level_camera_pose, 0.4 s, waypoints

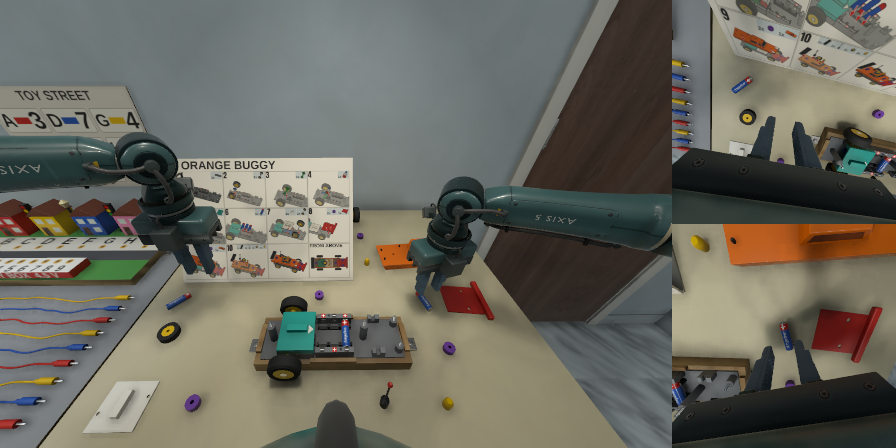R 196 381 315, -1 100 1, 96 1 26, 29. L -260 311 304, 0 100 0, 100 0 2, 25. Base. Head 0 35. Camera 442, 0 57 82, 100 0 0
R549595329499600501596501526029 L435578326500600500600500502025 B500500500 E500500

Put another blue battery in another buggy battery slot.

R550606330499600500596500528029 E501500
